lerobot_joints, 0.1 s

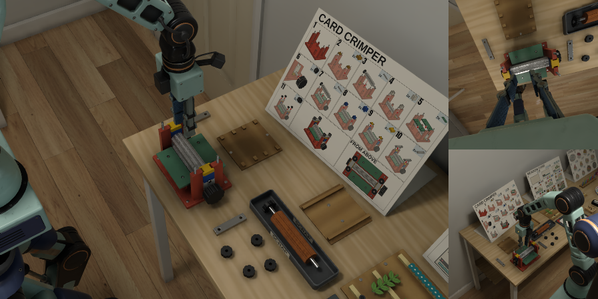R joints 2 20 -3 117 2 43 -5, 448 -37 166, 1 0 -100, -4 -100 0, 35. Torso joints 376. Base. Camera 63 -766 1104, 35 51 -78, 83 -56 1
{"j1.pos": 2.3, "j2.pos": 19.8, "j3.pos": -3.5, "j4.pos": 117.2, "j5.pos": 2.1, "j6.pos": 42.7, "j7.pos": -4.9, "grip.pos": 25, "t1.pos": 376.3, "forward.pos": 0.0, "left.pos": 0.0, "turn_left.pos": 0.0}

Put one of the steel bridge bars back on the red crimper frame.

{"j1.pos": 8.8, "j2.pos": 20.6, "j3.pos": -4.7, "j4.pos": 115.9, "j5.pos": 2.8, "j6.pos": 43.2, "j7.pos": -13.0, "grip.pos": 25, "t1.pos": 376.3, "forward.pos": 0.1, "left.pos": -0.1, "turn_left.pos": 0.0}
